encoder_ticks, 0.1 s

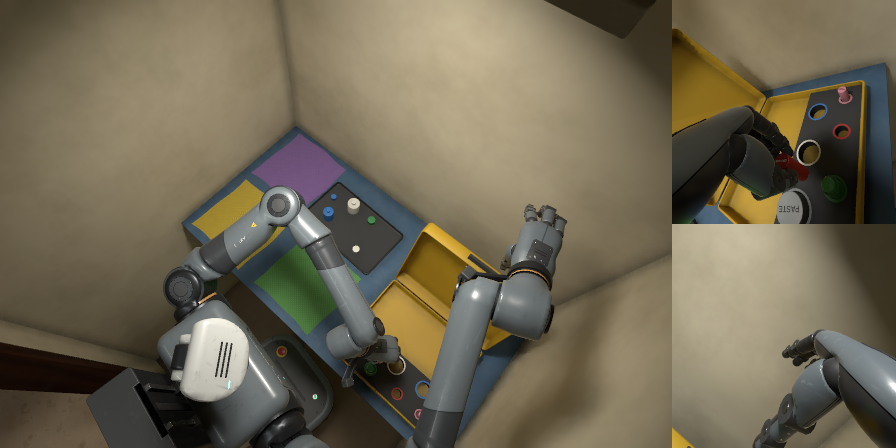R joints -30 145 61 79 121 -44 17, 648 -205 565, 44 16 -88, 83 29 47, 96, tips 17 -13 122, 29 106 123, 6 107 125, -18 107 121. L joints 109 25 -87 106 -110 59 -104, 365 -190 125, 0 1 -100, -79 62 1, 13, tips 17 -32 123, 25 -63 124, 6 -60 125, -13 -42 57. Torso joints 581. Camera 189 -209 1261, 27 33 -91, 77 -63 0
1704,3699,2739,2951,3430,1544,2239,96,17,-13,122,29,106,123,6,107,125,-18,107,121,3293,2337,1058,3258,795,2724,869,13,17,-32,123,25,-63,124,6,-60,125,-13,-42,57,581

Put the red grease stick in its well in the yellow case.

1704,3699,2739,2951,3430,1544,2239,96,17,-13,122,29,106,124,6,107,125,-18,107,121,3285,2269,1073,3174,818,2674,759,0,18,-48,119,24,-54,122,6,-52,121,-13,-41,57,581
